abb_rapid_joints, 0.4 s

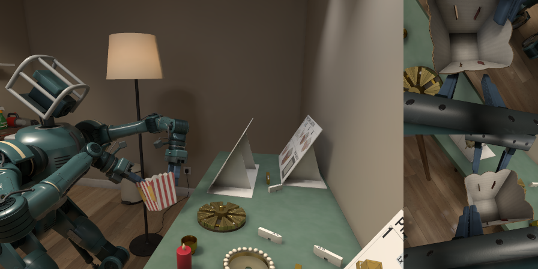R joints 81 40 -72 134 -129 75 21, 433 -28 911, 63 45 -63, 77 -43 46, 1. L joints 102 21 -92 72 -65 81 -87, 530 26 902, -5 -34 -94, -67 71 -22, 44. Torso joints 230. Base. Camera 869 -835 1291, -24 94 -22, 97 25 -1
T_ROB_R: MoveAbsJ [81.0,40.0,-72.0,133.8,-129.2,75.1,21.2], vmax, fine, tool0;
T_ROB_R: g_MoveTo 0.8;
T_ROB_L: MoveAbsJ [102.1,20.5,-92.2,72.3,-65.4,81.5,-86.6], vmax, fine, tool0;
T_ROB_L: g_MoveTo 44.0;
Set_torso [229.7];
Set_base [0.0,0.0,0.0];

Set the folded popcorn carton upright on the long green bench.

T_ROB_R: MoveAbsJ [80.9,40.0,-72.0,133.7,-129.0,74.9,21.0], vmax, fine, tool0;
T_ROB_R: g_MoveTo 0.0;
T_ROB_L: MoveAbsJ [104.1,22.1,-90.8,70.2,-64.2,85.2,-89.0], vmax, fine, tool0;
